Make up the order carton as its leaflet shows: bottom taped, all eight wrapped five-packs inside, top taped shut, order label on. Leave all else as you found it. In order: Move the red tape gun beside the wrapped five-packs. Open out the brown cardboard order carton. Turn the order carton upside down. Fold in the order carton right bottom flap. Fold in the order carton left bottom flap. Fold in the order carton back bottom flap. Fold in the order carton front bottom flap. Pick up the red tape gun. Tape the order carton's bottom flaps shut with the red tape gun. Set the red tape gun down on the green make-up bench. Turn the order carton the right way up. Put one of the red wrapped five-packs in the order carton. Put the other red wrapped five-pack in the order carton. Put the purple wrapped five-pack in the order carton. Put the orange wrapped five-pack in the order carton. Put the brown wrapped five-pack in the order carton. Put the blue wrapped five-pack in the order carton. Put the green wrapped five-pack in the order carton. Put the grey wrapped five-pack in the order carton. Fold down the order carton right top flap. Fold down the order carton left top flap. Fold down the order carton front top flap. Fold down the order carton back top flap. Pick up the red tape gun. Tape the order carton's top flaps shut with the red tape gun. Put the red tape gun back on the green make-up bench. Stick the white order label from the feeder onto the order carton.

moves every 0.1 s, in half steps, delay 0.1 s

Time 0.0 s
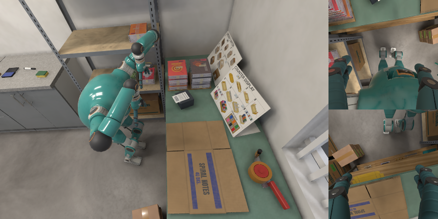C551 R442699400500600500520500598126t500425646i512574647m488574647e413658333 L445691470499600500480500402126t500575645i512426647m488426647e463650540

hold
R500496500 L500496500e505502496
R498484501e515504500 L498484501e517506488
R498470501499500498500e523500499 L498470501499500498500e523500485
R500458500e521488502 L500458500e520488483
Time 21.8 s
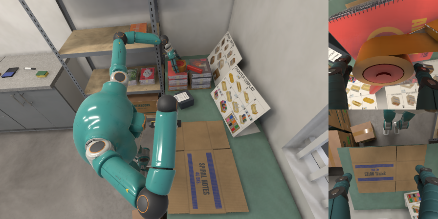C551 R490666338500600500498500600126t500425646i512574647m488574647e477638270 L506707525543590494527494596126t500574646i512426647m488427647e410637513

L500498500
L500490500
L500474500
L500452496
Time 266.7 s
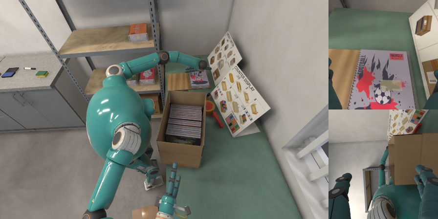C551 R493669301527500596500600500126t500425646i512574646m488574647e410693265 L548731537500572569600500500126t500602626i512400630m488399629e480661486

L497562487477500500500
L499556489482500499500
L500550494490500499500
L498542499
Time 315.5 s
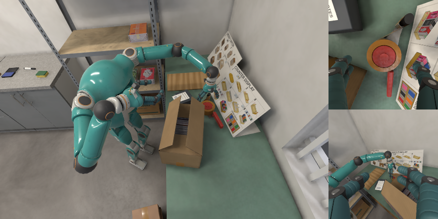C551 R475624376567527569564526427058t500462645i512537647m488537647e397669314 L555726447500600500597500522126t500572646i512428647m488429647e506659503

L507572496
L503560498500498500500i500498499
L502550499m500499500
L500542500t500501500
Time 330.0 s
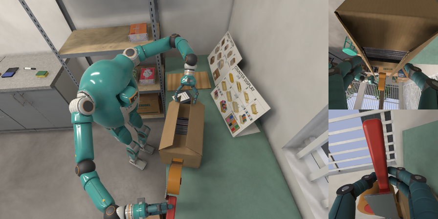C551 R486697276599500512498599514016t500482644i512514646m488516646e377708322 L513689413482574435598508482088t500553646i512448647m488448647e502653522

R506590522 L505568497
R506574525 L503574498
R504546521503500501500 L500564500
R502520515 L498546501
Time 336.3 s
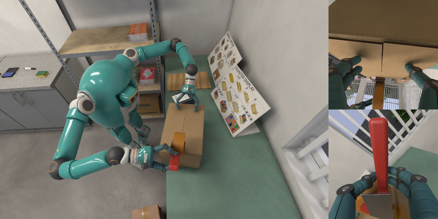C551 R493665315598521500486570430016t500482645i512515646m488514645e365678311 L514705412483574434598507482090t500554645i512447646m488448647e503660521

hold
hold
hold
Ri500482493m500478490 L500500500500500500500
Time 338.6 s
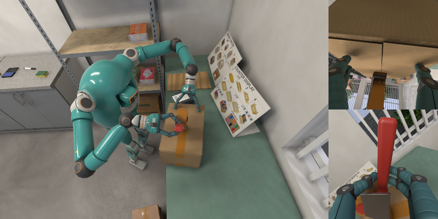C551 R500662353597523495483556419016t500482645i512516647m488514646e392685315 L514705412483574435598507482126t500576646i512426647m488426647e503660521

R520498589488498503500 L506492510499500503500
R518498586486498504500 L517482513495498503500t500499500
R511500564489500505500 L544480506489498502500
R508502540490500504500 L569488497486500500500
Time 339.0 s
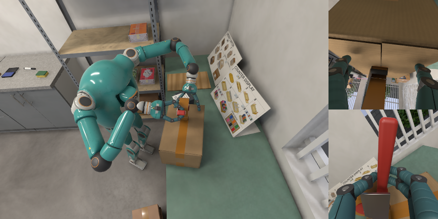C551 R503660371597523494483550415016t500482645i512516647m488514646e409684322 L516703414482572433598508483126t500575646i512426647m488426647e502660523

R507504526 L581494490483500499500
R506506522495498503500 L584496488482498497500
R506506522 L587498489482498497500
R506506522493500504500 L586498491482500497500
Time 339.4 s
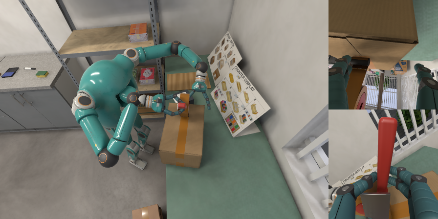C551 R504659378597523493482547414016t500482645i512516647m488514646e416683325 L532701412483564425598505482126t500575646i512426647m488426647e504666519

R506506525 L584504491483500499500
R507506526495500503500i500480491m500479490 L576510490485498498500
R508506532493500504500 L548522494
R508504540 L520532497
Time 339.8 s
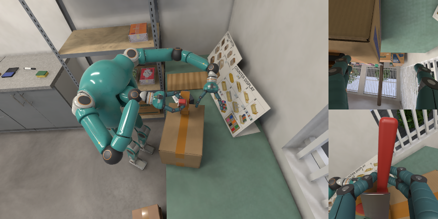C551 R505659383597524492482545413016t500482645i512516647m488514646e421682329 L550702410484554418598502481126t500575646i512426647m488426647e505673508

R508506535495498503500 L504530500
R505508523495498503500 L501522502
R504508510 L501522502i500501500
hold
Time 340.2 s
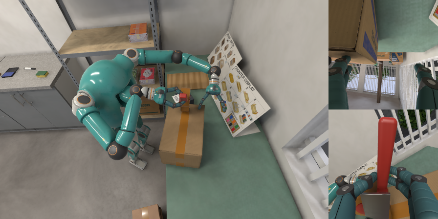C551 R506658390597524492482543412016t500482645i512516646m488514646e426680333 L553705410484553417598502482126t500575646i512425647m488426647e505675506

Li500501500
L498518501501500494500
Li500502500
hold
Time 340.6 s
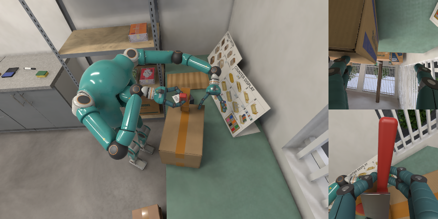C551 R506659390597524492482543412016t500482645i512516646m488514646e427680333 L553706410483552417598504483126t500575646i512425646m488426647e505675505

R504508502
R504506514 Li500502501
R507504531495500503500
R510500555 Li500502502
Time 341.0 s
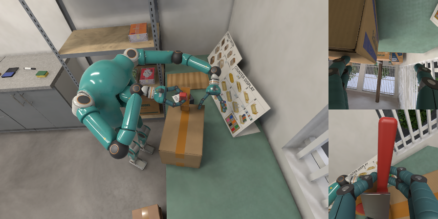C551 R506658392597524492482543412016t500482645i512516646m488514646e427680334 L553706410483552416598504483126t500575646i512425646m488426647e505675506

R513498574e554460549
R515492585499500503500e554434549 Li500503502
R515482582498500501500e549416552
R514474583488498503500e542392556
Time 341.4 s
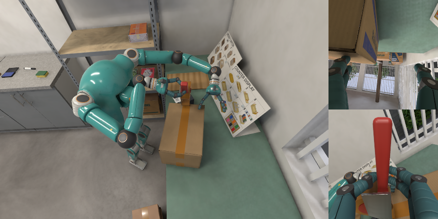C551 R509656410596525491481542411016t500482645i512515646m488515646e440667346 L553706410483552416598504483126t500575646i512425647m488426647e505675506

R514472583474500504500e534372566
R514478583468500506500e523368580 L498516501i500504501
R513490586465500508500e515376592
R515500585463500509500e509394602
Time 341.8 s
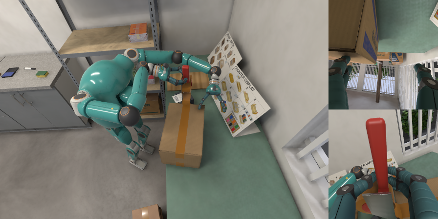C551 R512653428595526485480519404016t500482645i512514646m488515646e446640363 L553706410483552416598504483126t500575646i512425646m488426647e505675506

R517502584464498506500e508424608
R517508584464498506500e503444611 Li500504502
R515516582462500507500e499462613
R513528579462500507500 Li500505502
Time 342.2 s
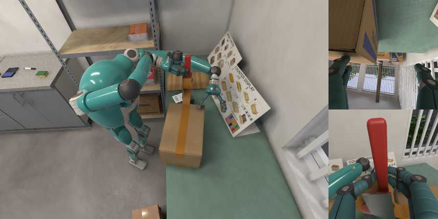C551 R515655446594525477479490403016t500482645i512514646m488514646e447627387 L553706410483552416598504483126t500575646i512425646m488426647e505675506

R513546570462498507500
R511562552465498508500
R509568534466500507500
R506548513464500506500 Li500505502
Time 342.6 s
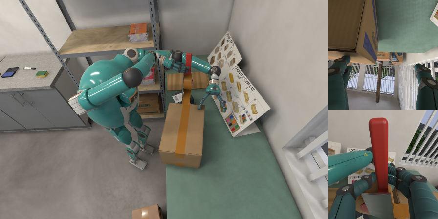C551 R517665457593524472481466408016t500481645i512514646m488514646e447629402 L553706410483552416598504483126t500575646i512425646m488426647e505675506

R502520499458498507500
R499504491454500510500
R499504491456500508500
R502504492464500506500
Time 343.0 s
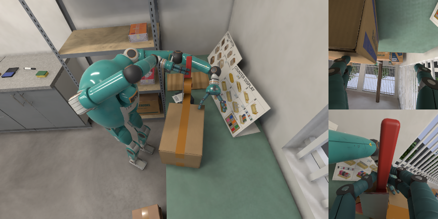C551 R518670458592519465484438423016t500481645i512516646m488512646e446631410 L553706410483552416598504483126t500575646i512426646m488426647e505675506

R502500492474500504500 Li500506502
Ri500477490m500483491
R500500493494502501500
hold
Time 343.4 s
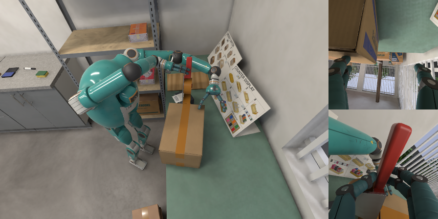C551 R518670457592516463485429432017t500480645i512518647m488511645e445630413 L552706410483552416598504483126t500575646i512426646m488426647e505675506

hold
R499508484492502503500
R498518478 Li500506503
R500524477
R499522479i500475488m500485492
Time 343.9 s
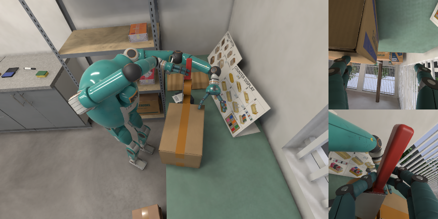C551 R517673456591517463486428432018t500480645i512519648m488511645e446631412 L553706410483552416598504483126t500575646i512426647m488426647e505675506

R499514484
hold
hold
R502500492494500501500 Li500506502
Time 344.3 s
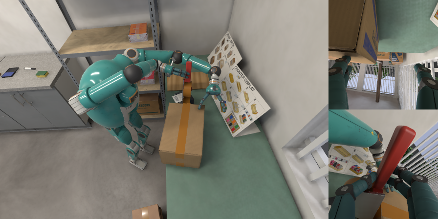C551 R517675454591517463485428432018t500480645i512519648m488511645e446631411 L553706410483552416598504483126t500575646i512426647m488426647e505675506

hold
R501500490496502500500
R500498488503502501500
R498498482512502497500
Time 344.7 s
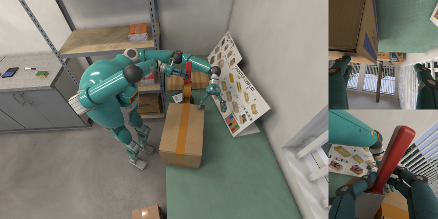C551 R517675454591517463485430430018t500480645i512519648m488511645e446631411 L552706410483552416598504483126t500575646i512426647m488426647e505675506

R499496475527502495500m500486493
R497494469541500494500
R496492467549500491500
R494494468552502489500e505498440 Li500507502
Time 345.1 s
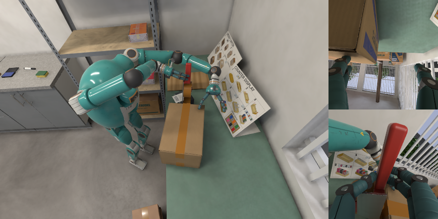C551 R516674449592522468482450415017t500480645i512517646m488511645e448631402 L553706410483552416598504483126t500575646i512426647m488426647e505675506

R493494466553502491500e499490442
R492494460553500491500i500479491e498496428 Li500507502
R492494453552500489500
R492492453550500490500 L501510502
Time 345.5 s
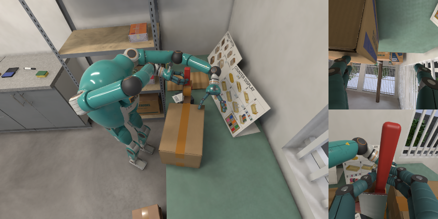C551 R514673441594526477480489403017t500480645i512516646m488511645e448630388 L552706410483552416598504483126t500575646i512426646m488426647e505675506

R496464474536498494500 L498478508500502496500i500507502
R495432496520494497500 L498440523496504500500
R486410497508484497500 L491418550485508514500i500501500
R474408481504472500500 L480428574480512529500i500496499
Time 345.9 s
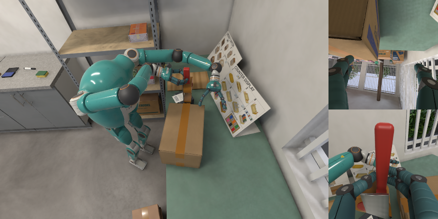C551 R513663437595527487483512402016t500480645i512515646m488512645e446630374 L552697413480550416598505480126t500575646i512432648m488426647e506673508

R471420457506464501500 L464444574476514538500i500494499
R472434440506458501500 L445448562475516539500
R474456424508454502500 L425458546473518540500i500498499
R474470415509450504500 L411464534473518540500
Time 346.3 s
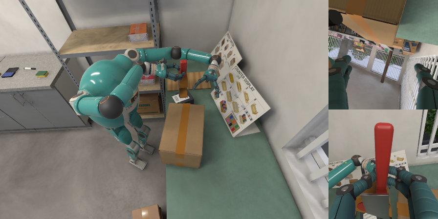C551 R507647428595528515511515402016t500480645i512515646m488512645e433624352 L542684427461526412591527468126t500575646i512426647m488426647e503674518

R473480411509450504500 L403468525474516542500
R475482414508452502500 L406470523475516539500
R483486435508464502500 L429480518481512530500
R491488459506476501500 L457488510488508519500
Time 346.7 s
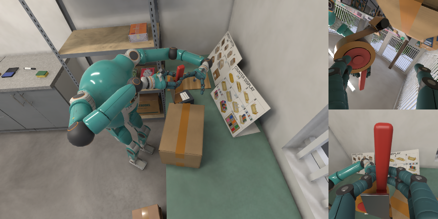C551 R501643410583528548543520412016t500480645i512514646m488513645e408629326 L522676432448497414576544452126t500575646i512426646m488426647e497683531

R495492473506482501500 L471490506490506514500
R497494472506486501500 L473492505491506512500e492510510
R495492470504488502500 L470494505491506512500e491508512
R495492470503486501500 L468492506491506512500e490512514
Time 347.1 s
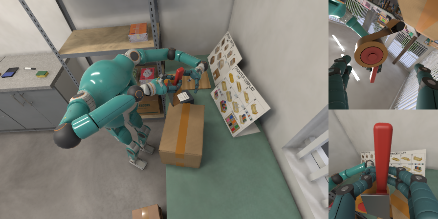C551 R500641404576527559554523419016t500480645i512514645m488513645e398626323 L515673434446485417569548446126t500575646i512426646m488426647e494686534

R494496475504486502500 L461490491493504511500
R495498480504488502500 L448480462495504508500
R495494489503492501500 L443476446497504507500
L456484452
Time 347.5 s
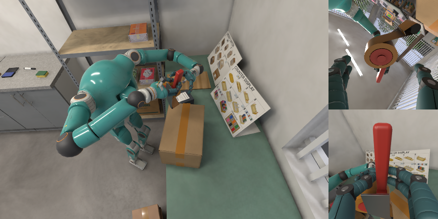C551 R499640399570527566561525425016t500481645i512514645m488513645e397635318 L505669429444477420564550441126t500575646i512426646m488426647e493688536

L476490468
hold
R500500500
L500502500
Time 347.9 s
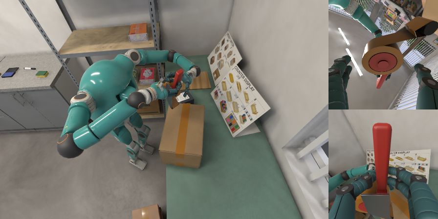C551 R499640399570527566562525425016t500481645i512514645m488513645e397637318 L500668423444476420563551441126t500575646i512426646m488426647e494689533

hold
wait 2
R498502501
hold
hold
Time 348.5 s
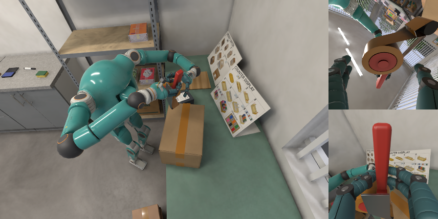C551 R498640399570527566562525425016t500481645i512514645m488513645e397637318 L500668423445476420563551441126t500575646i512426646m488426647e494689533

hold
L483498476506504501500
L466494453511508503500
R497498499 L465490451508508502500
L472492463
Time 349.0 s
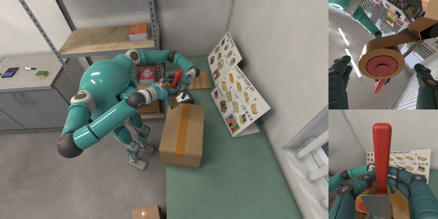C551 R498640399570527566562525425016t500481645i512514645m488513645e397637318 L497667418442479421561553441126t500575646i512426646m488426647e496688530

L484496482
hold
L500500500
hold
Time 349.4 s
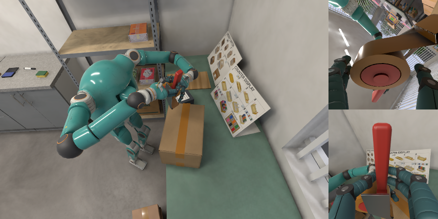C551 R498640399570527566562525425016t500481645i512514645m488513645e396637318 L493666413441480422560554441126t500575646i512426646m488426647e497688526

Rt500525488i500481492m500484494 Lt500496500i500505500m500504500
Lt500488500i500513500m500512500
hold
Lt500490500i500512500m500510500
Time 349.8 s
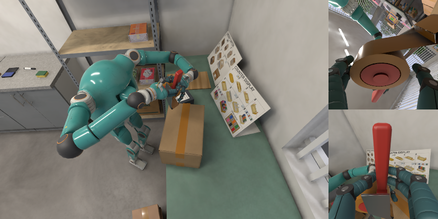C551 R498640399570527566562525425016t500481645i512514646m488513645e396637318 L493666413441480422560554441116t500567646i512435647m488434647e497688526

Lt500493500i500512500m500497500
Lt500494500i500511500m500496500
Lt500494499i500499500
Lt500500501i500504501m500506501
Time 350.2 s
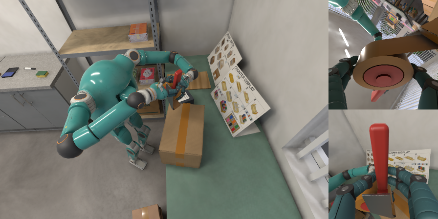C551 R498640399570527566562525425016t500481645i512514645m488514646e396637318 L493666413441480422560554441104t500560646i512444646m488434647e497688526

Lt500489503i500513502m500516502
Lt500479503i500525501m500524502
R500500500 Lt500474501i500525500m500522501
Lt500472499i500526499m500521500
Li500526499
Lm500521500
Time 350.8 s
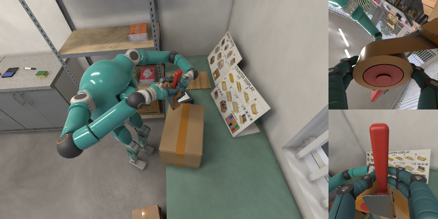C551 R498640399570527566562525425016t500481645i512514645m488514646e396637318 L493666413441480422560554441098t500558647i512444647m488442648e497688526

hold
R498500501500498500500t500520492i500486494m500487495
R497500499t500507498i500495499m500495499
R494498494t500499500i500501500m500501500
R482494483t500498500i500502500m500502500
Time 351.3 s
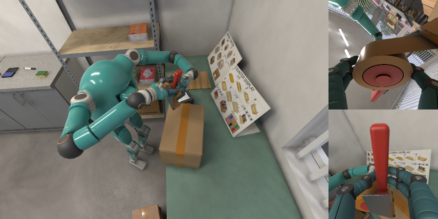C551 R498640399569527567562524426018t500480645i512515646m488514646e397637318 L493666413441480422560554441098t500558646i512444647m488442648e497688526

R468490471503502501500t500497500i500503500m500503500 L501498502
R458492462506506506500t500496500i500504500m500504500 L511494510510496496500
R460502461508512514500t500488500i500514500m500514500 L524490523519492493500
R476514477515520521500t500481500i500521500m500522500 L538484538532486487500
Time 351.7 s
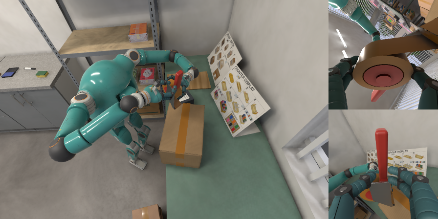C551 R491639392571527565559529424025t500476646i512519646m488518646e389638315 L495666415442485420562556445098t500558646i512445647m488442648e498686528

R498526497521528527500t500478499i500525500m500525500 L551484548543484483500
R509532506523530530500t500485500i500518500 L557482554547482481500
R512536509524530532500 L559486553548480482500
R514536510524530532500m500505500 L557490550548478482500
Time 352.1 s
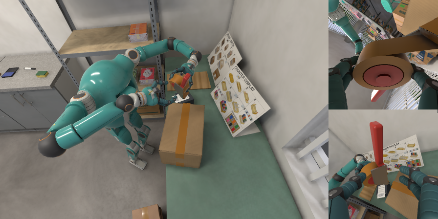C551 R491645391577533555535550421071t500455645i512543646m488542646e383631317 L506664425453518414574561472098t500558646i512445647m488442648e496666538

R514534510524532532500 L554494549547478481500
R512536509524532532500 L553500547545478482500
R512536509523532530500 L554504546545476482500
R515536509523532530500 L553510545545476482500
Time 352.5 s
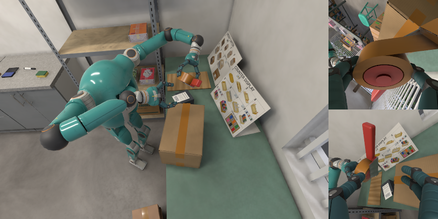C551 R494653392579543543503568427075t500453646i512545646m488545646e387625320 L519664436472553420584554507098t500558646i512445647m488442648e492650541

R515534509524532532500 L552512546544476480500
R514536508524532532500 L554518546544474480500
R514536510524532532500e539490518 L557524550543470478500
R515536509524532532500e541490521 L556532548541470479500
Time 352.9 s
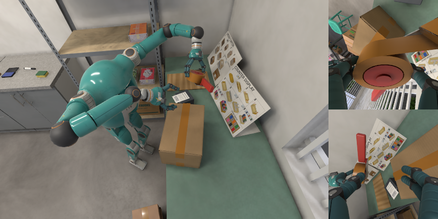C551 R497661394577554533471577443075t500453646i512545646m488545646e396624323 L531669447495580440586534538098t500558646i512445647m488442648e491643540

R515536509523530530500e539492521 L556536548541472479500
R514536508523530530500e537498517 L558540549541470479500
R513532506521528527500e537502517 L560544548537470480500
R510524505515520521500e527500514 L546540537527478483500
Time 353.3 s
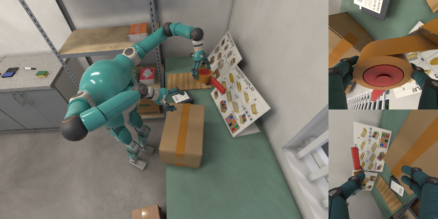C551 R500669396570566527442575467075t500453646i512545646m488545646e404622328 L544678459519593469577505563098t500558646i512445647m488442648e492640537

R505516504508512514500 L530526526519486488500
R501506502504506507500 L513510513510492494500
hold
hold
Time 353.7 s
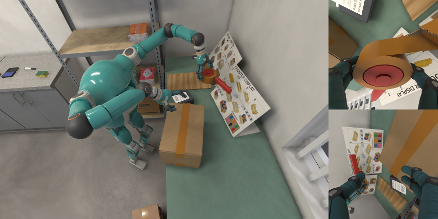C551 R501672396566571525433571476075t500453646i512545646m488545646e409622330 L550683464528595483571492570098t500558646i512445647m488442648e494640535

L499498498
B501500499
B506497493
R500500500 B515491480
